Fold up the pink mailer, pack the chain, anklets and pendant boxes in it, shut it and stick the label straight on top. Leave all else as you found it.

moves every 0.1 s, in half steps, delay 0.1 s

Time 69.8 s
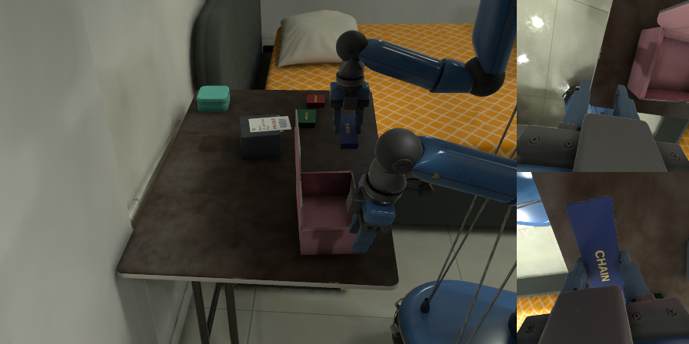C535 R550681550500600501400500506044e628641545 L540676442480596517502483598034e629639437

R480504380498498500500
R478502380498498500500
R478504380498498500500
R480504380498498500500
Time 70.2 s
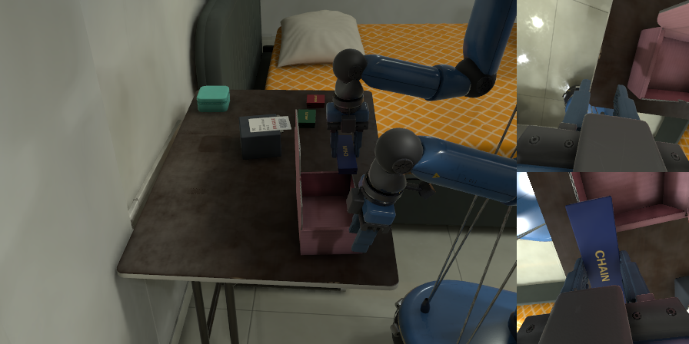C535 R545682524500600501400500505044e622640543 L540676442480596517502483598034e629639437

R482502382498498500500
R482502388498498500500
R486502410
R490502436498498500500
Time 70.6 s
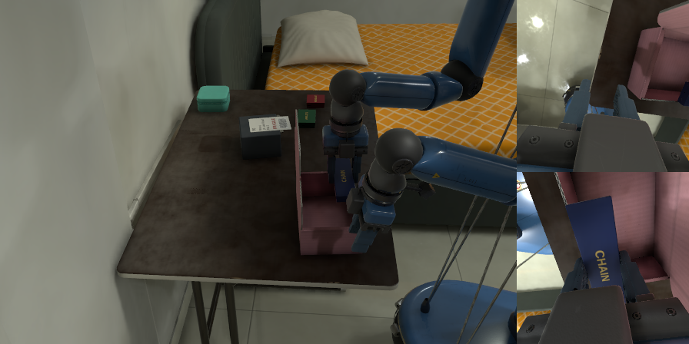C535 R541683499500600501400500503044e612639536 L540676442480596517502483598034e629639437

R494500468
R498498490
hold
hold
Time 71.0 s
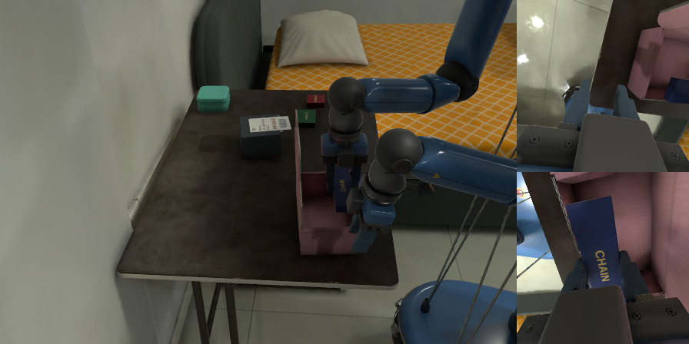C535 R540683493500600500400500502044e608637532 L540676442480596517502483598034e629639437

R496542502
R492582502
R492582502
R494564502
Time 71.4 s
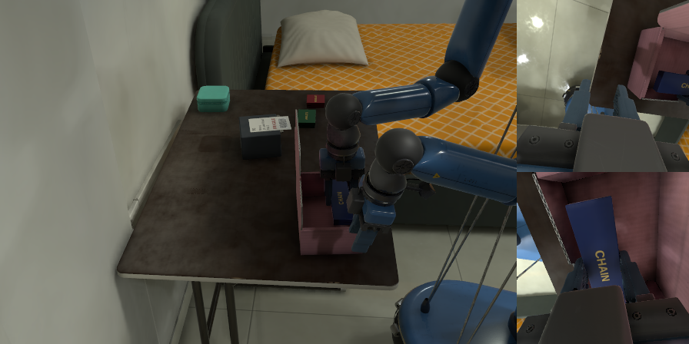C535 R539694493501600500400501502044e608637533 L540676442480596517502483598034e629639437

R496550502
R498538500500498502510
R500520500500498502508
R500506500500500500500
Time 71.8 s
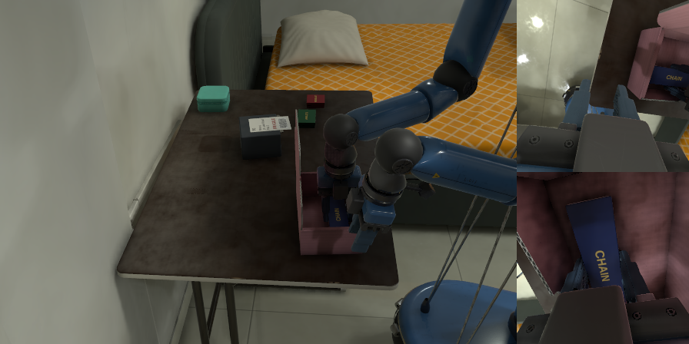C535 R538705494500600500400500501044e607637532 L540676442480596517502483598034e629639437

hold
hold
hold
hold
hold
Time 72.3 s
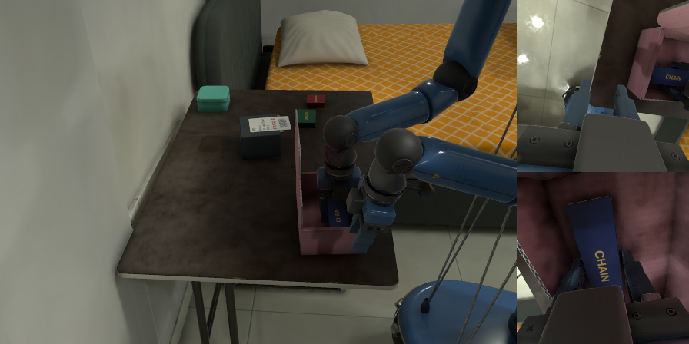C535 R538705494500600500400500502052e607637532 L540676442480596517502483598034e629639437

R504454500
R506410502500502500500
R506398518500508502500
R504410540498516502500
